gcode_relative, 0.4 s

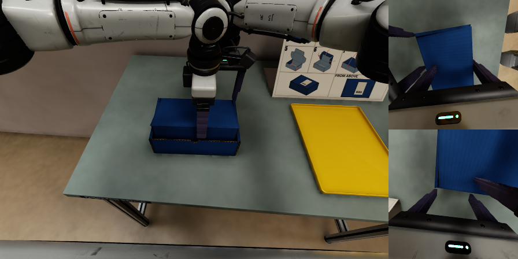R 592 -64 75, 0 0 -100, 0 100 0, 102. L 472 -10 106, 2 0 -100, -100 1 -2, 108. Base. Head 2 54. Camera 142 2 498, 59 2 -81, 3 -100 0

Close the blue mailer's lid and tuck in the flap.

T1 G91 G1 X3.1 Y-21.0 Z28.7
T2 G91 G1 X-6.9 Y-0.6 Z-7.1 A0.1 B5.8 C-0.1 S124.7
